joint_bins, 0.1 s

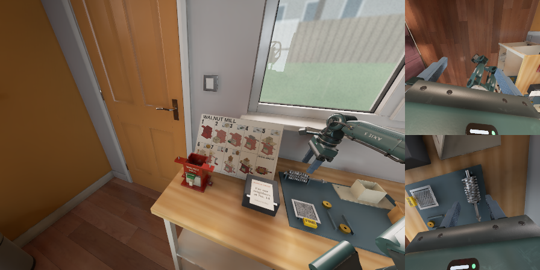R joints 100 91 -101 74 -81 85 -66, 370 -621 107, 11 13 -99, 75 -66 0, 58. L joints 22 131 0 92 132 -110 32, 268 469 427, 0 0 -100, 50 -87 0, 110. Torso joints 346. Base. Head -21 29. Camera 114 -33 501, 82 -32 -48, -36 -93 0

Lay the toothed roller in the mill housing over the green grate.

126 128 127 128 129 125 128 135 128 128 128 128 128 128 128 255 128 128 128 128 128 128
